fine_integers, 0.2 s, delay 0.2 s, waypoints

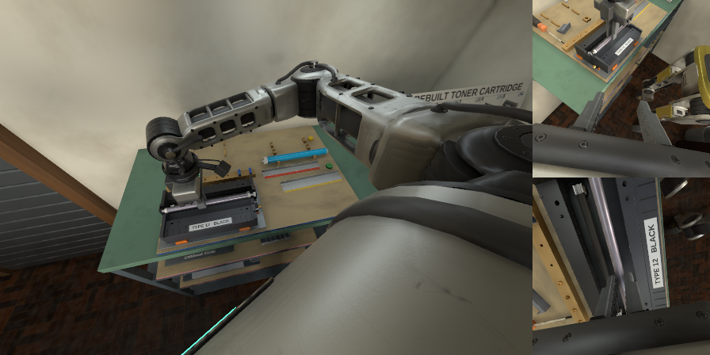R 402 -60 89, 0 -1 -100, -91 42 0, 12. L 340 236 233, 0 -71 -70, -100 0 0, 50. Base. Head -38 51. Camera 100 -46 498, 50 -38 -78, -61 -79 0
40206,-6039,8867,16846,-26508,91,1151,33993,23634,23344,17590,-17584,7344,5018,0,0,0,-6561,8937

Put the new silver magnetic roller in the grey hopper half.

40206,-6039,7867,16830,-26479,-35,0,34014,23691,23404,17506,-17656,7312,5018,-1,-6,1,-6467,8918
